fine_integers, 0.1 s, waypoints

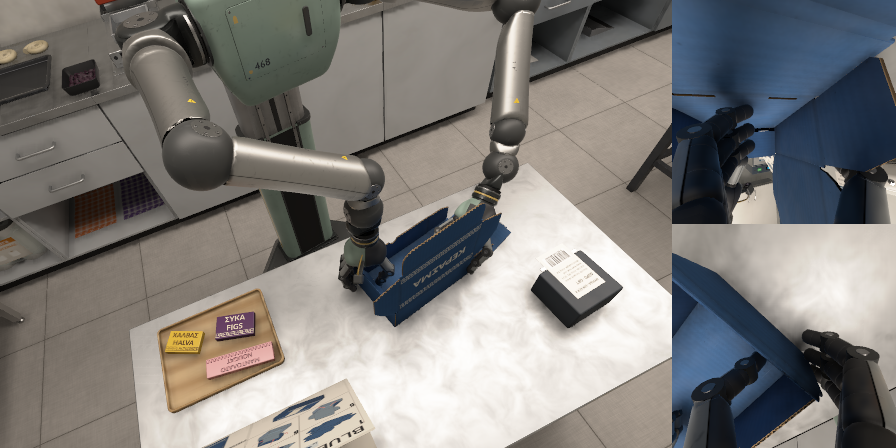R 498 -60 36, 9 -9 -99, -63 -78 1, 42, tips 0 -29 144, 23 29 146, 0 30 146, -23 32 146. L 574 141 41, 30 -73 -62, 95 28 14, 67, tips 0 43 145, 23 -42 147, 0 -42 147, -23 -42 147. Base. Camera 896 -281 867, -56 24 -80, 52 85 -11
49818,-5979,3629,29098,-10205,1750,4150,0,-2909,14406,2303,2864,14595,0,3011,14583,-2303,3237,14577,57449,14129,4119,14368,17846,-5392,6711,0,4326,14463,2303,-4244,14671,0,-4154,14656,-2303,-4171,14671,0,0,0

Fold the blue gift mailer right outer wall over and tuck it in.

49624,-6263,3423,28926,-9732,2046,3582,0,-2462,14349,2303,2865,14639,0,3014,14625,-2303,3279,14640,57373,14151,3120,14370,17751,-5065,6408,0,4025,14484,2303,-4128,14856,0,-4193,14657,-2303,-4210,14672,-11,14,9
